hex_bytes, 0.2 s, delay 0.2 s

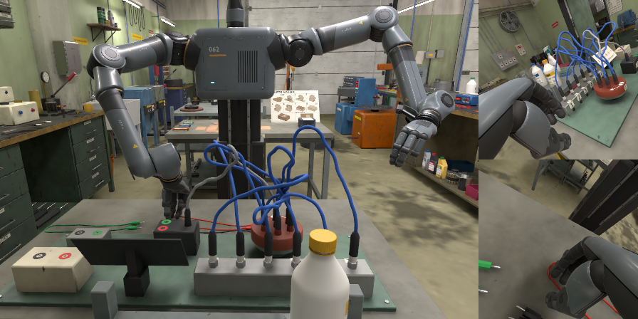R -218 441 906, -12 98 -15, 23 17 96, 22, tips 17 28 123, 25 67 125, 6 67 125, -13 40 67. L 428 250 832, -40 90 -14, 51 35 79, 24, tips 16 -27 124, 25 -67 125, 6 -67 125, -13 -41 66. Base. Camera 473, 0 28 96, 100 1 0

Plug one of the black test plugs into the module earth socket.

8017AB7FE77E8187EFC79800800800800800800800800800800800800800800800800800800C0F800800800800800800800800800800800800800800800
